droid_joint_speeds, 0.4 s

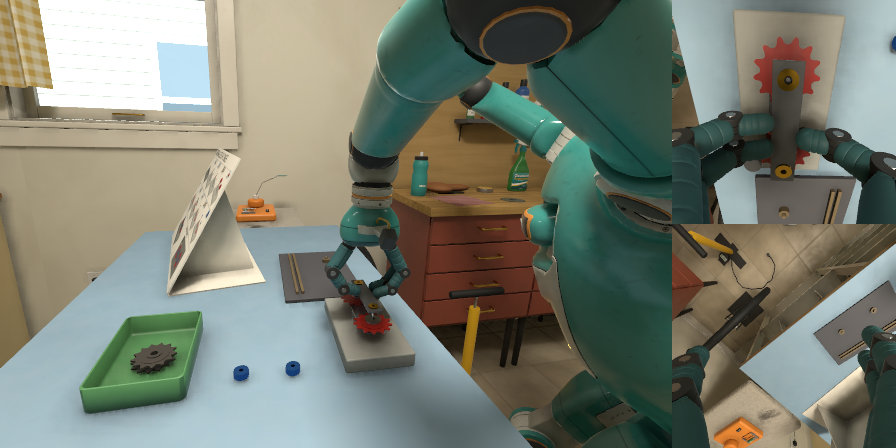R joints 135 64 -67 87 116 -115 -29, 478 -167 341, 0 0 -100, 0 100 0, 126, tips 0 -75 146, 12 74 147, -12 74 147. L joints 136 87 -115 127 -79 68 97, 410 254 70, 1 0 -100, 81 58 0, 16, tips 0 18 129, 12 -16 131, -12 -15 131. Torso joints 401. Base. Camera 253 725 318, 40 -88 -26, -91 -42 3

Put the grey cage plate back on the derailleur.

[0.00, 0.00, 0.00, 0.00, 0.00, 0.00, 0.00, 0.00, 0.000, 0.000, 0.000, 0.000, 0.000, 0.000, 0.000, 0.000, 0.000, -0.02, -0.01, 0.00, 0.00, -0.02, -0.02, 0.00, 0.99, 0.000, 0.000, 0.000, 0.000, 0.000, 0.000, 0.000, 0.000, 0.000, 0.000, 0.000, 0.000, 0.000]
